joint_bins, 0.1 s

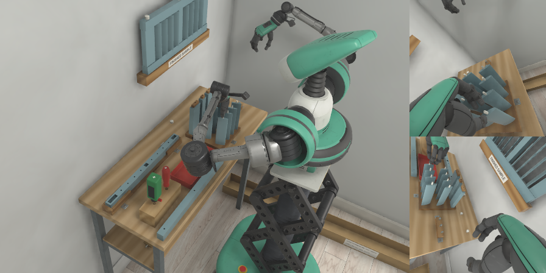R joints 101 97 -84 93 117 -79 -49, 398 -480 319, 0 0 -100, 70 72 0, 37, tips 14 21 124, 24 73 125, 6 74 126, -10 40 66, -22 39 60. L joints 70 34 -72 118 69 -66 10, 373 -55 209, 0 0 -100, -34 94 0, 17, tips 15 -31 124, 24 -63 125, 7 -63 125, -10 -40 67, -22 -39 60. Torso joints 329. Base. Camera -171 1174 1291, 33 -66 -68, -86 -50 6

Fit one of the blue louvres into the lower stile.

128 128 128 128 128 128 128 100 128 128 128 128 128 128 128 128 128 128 128 128 128 128 128 127 128 127 129 125 129 129 46 128 128 128 128 128 128 128 128 128 128 128 128 128 128 128 128 128 128 128
